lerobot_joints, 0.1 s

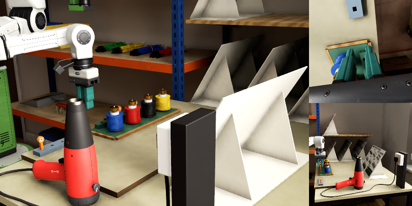R joints 71 81 -92 138 83 -95 -23, 706 -72 126, 0 1 -100, -100 1 0, 22. Torso joints 362. Base. Camera 1650 -905 484, -59 75 -28, 79 61 -3
{"j1.pos": 71.4, "j2.pos": 81.2, "j3.pos": -92.0, "j4.pos": 138.4, "j5.pos": 82.7, "j6.pos": -94.8, "j7.pos": -22.9, "grip.pos": 23, "t1.pos": 362.0, "forward.pos": 0.0, "left.pos": 0.0, "turn_left.pos": 0.0}

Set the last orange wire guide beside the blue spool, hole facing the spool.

{"j1.pos": 77.7, "j2.pos": 81.6, "j3.pos": -91.8, "j4.pos": 135.6, "j5.pos": 82.9, "j6.pos": -94.5, "j7.pos": -31.9, "grip.pos": 23, "t1.pos": 363.0, "forward.pos": 0.0, "left.pos": 0.0, "turn_left.pos": 0.0}
